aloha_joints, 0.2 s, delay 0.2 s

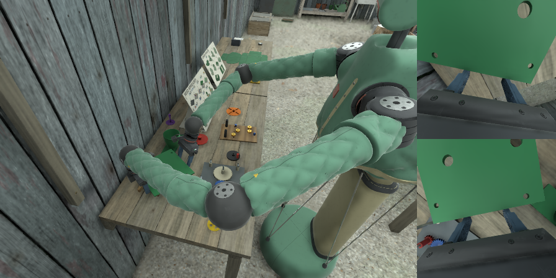R joints 69 19 -91 91 62 -64 23, 790 141 96, 20 27 -94, 80 -60 0, 70. L joints 78 42 -96 72 89 -73 -96, 919 344 100, -4 -7 -100, -80 60 -1, 71. Torso joints 811. Base. Camera 484 891 944, 17 -73 -66, -97 -24 2
[1.355, 0.726, -1.680, 1.259, 1.560, -1.271, -1.683, 0.64, 1.211, 0.327, -1.587, 1.584, 1.083, -1.119, 0.397, 0.64, 0.811, 0.000, 0.000, 0.000]

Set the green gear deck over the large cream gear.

[1.386, 0.864, -1.699, 1.520, 1.537, -1.256, -1.258, 0.64, 1.248, 0.387, -1.577, 1.617, 1.243, -1.103, 0.025, 0.63, 0.810, 0.000, 0.000, 0.000]
